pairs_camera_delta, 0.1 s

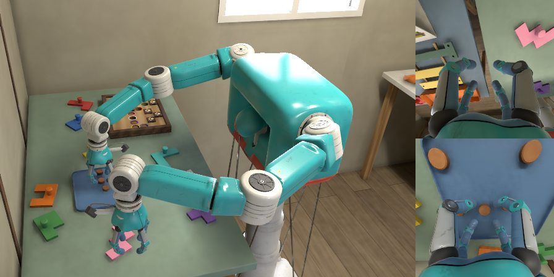R -369 131 1506, -5 83 56, -48 47 -74, 44, tips 0 -28 123, 29 0 123, 0 29 123, -29 0 123. L -189 258 1070, -6 84 54, -78 -38 50, 45, tips 0 29 123, 29 0 123, 0 -29 123, -29 0 123. Base. Camera 993, 6 -83 -55

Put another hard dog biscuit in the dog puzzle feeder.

R: position x=+0 y=+2 z=+1 rotation rx=-0.1 ry=+0.0 rz=+0.0 grip=-2 thumb thumb_x=+0 thumb_y=+1 thumb_z=+0 index index_x=-2 index_y=+0 index_z=+0 middle middle_x=+0 middle_y=-2 middle_z=+0 ring ring_x=+1 ring_y=+0 ring_z=+0 | L: position x=+0 y=+0 z=+0 grip=-1 thumb thumb_x=+0 thumb_y=-1 thumb_z=+0 index index_x=-1 index_y=+0 index_z=+0 middle middle_x=+0 middle_y=+0 middle_z=+0 ring ring_x=+0 ring_y=+0 ring_z=+0 | base forward=+0 left=+0 turn_left=+0.0
